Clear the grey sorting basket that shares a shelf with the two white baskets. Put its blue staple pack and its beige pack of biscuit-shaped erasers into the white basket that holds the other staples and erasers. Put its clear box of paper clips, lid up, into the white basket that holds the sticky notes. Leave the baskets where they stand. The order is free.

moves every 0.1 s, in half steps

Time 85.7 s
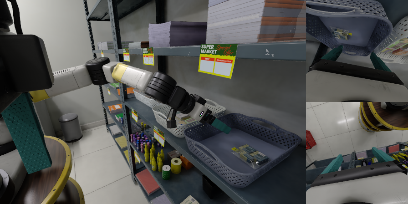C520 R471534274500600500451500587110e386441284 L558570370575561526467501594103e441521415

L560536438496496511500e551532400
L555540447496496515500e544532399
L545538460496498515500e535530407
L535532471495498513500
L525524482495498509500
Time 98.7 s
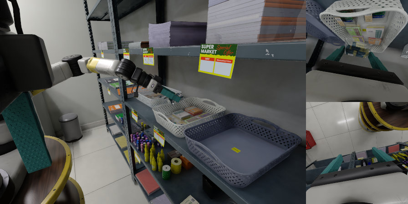C520 R471534274500600500451500587110e386441284 L525558423584553506489507599088e389518459

L461502599502498495500
L461504599501496493500
L461506599502494495500e438518517
L461508599503494497500
L461510599501494497500
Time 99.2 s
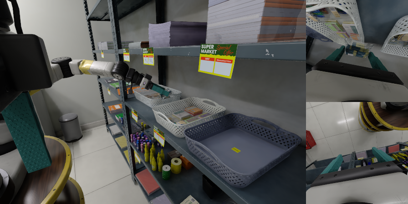C520 R471533274500600500451500587110e386441284 L515560451586549510485505599088e371520464

L461514599501492497500
L461516599502490499500
L461520597502490504500
L461522597501492508500
L460526595500490511500e491476495
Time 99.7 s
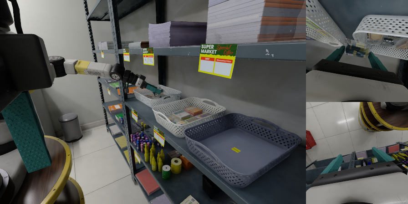C520 R471533274500600500451500587110e386441284 L505566479584551517478504597088e360517465

L459532593499490516500e500484496
L458538592497490521500e510496498
L461542584496490526500e520508500
L466544566496492526500
L472540550497494521500
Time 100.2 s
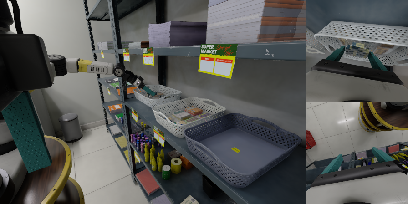C520 R471533274500600500451500587110e386441284 L495577503571567522469502595088e362517465

L479534536497494517500
L486528522499496512500
L492522510499498507500
L494518507500500504512
L498510501
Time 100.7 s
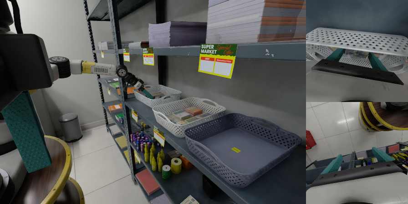C520 R471533274500600500451500587110e386441284 L491585509563575522466500594088e366520465

hold
hold
hold
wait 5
L500498496
hold
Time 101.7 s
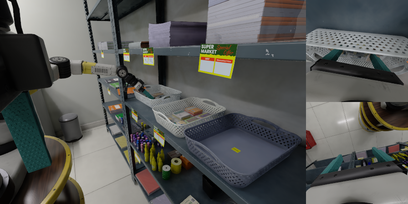C520 R471533274500600500451500587110e386441284 L492585509563575522466500594100e367520465

hold
hold
L497486497
L493472494501500497500
L482458490500500491500e470490501
L472452486500502487500e447488500
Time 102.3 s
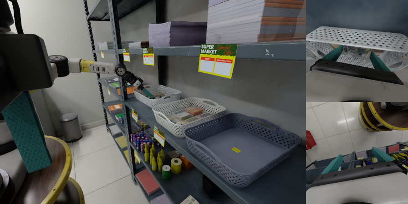C520 R471533274500600500451500587110e386441284 L490580508565573523466501594100e363518465

L455442479503504483500e424478497
L442438469504504480503e406474492
L431438463502504481500e401474486
L429444460500504487507e405474479
L427450456499504492500e414472475
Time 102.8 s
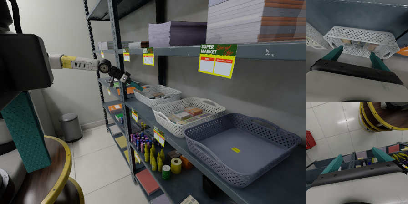C520 R470533274500600500451500587110e386441284 L474565500576561522469503595107e338509461

L425454455498502496503e418470469
L421458452e423468465
L423464452499500503500
L428472453497500503500
L435476459497500503500
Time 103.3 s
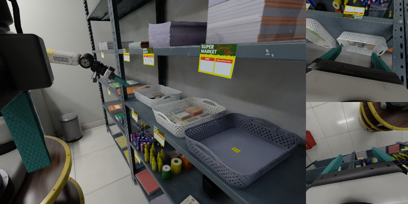C520 R470533274500600500451500587110e387441284 L453554488576561522469504595110e317499450

L450482468497500503500
L466488478497500503500e473496484
L483492488e486504493
Le496504500
L498498496
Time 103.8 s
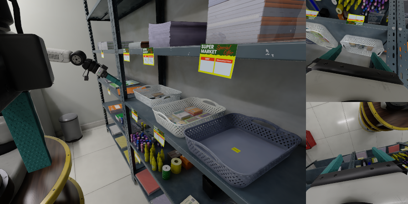C520 R471533274500600500451500587110e387441284 L445552483575563521469505595110e310497446

hold
hold
hold
hold
hold
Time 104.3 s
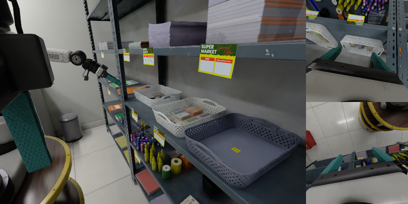C520 R471533274500600500451500587110e387441284 L445552483575563521469505595110e310497445

hold
hold
hold
hold
hold
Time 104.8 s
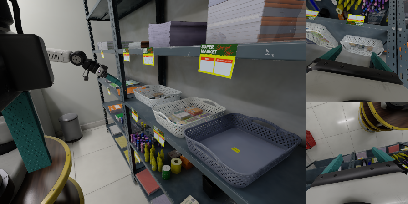C520 R471533274500600500451500587110e387441284 L445552483575563521469505595110e310497445

done
